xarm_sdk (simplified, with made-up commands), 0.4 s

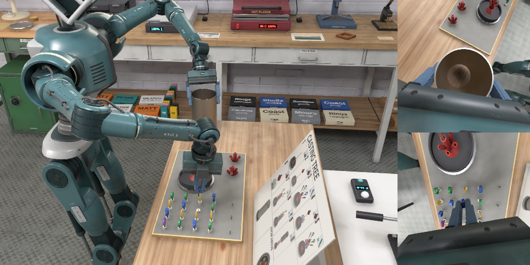R 494 -312 99, -12 11 -99, 98 16 -10, 9. L 455 147 147, 14 -54 -83, -96 -26 1, 99. Base. Camera 631 -1254 866, -12 85 -52, 99 13 -2
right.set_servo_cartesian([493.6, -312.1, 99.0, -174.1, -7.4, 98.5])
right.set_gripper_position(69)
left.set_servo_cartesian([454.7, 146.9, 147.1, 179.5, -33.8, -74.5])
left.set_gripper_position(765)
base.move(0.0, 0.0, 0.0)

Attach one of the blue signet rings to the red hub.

right.set_servo_cartesian([493.6, -253.1, 111.8, -164.7, -5.3, 111.8])
right.set_gripper_position(49)
left.set_servo_cartesian([454.1, 147.2, 150.2, 179.6, -33.9, -74.5])
left.set_gripper_position(665)
base.move(-0.1, -0.2, 0.0)
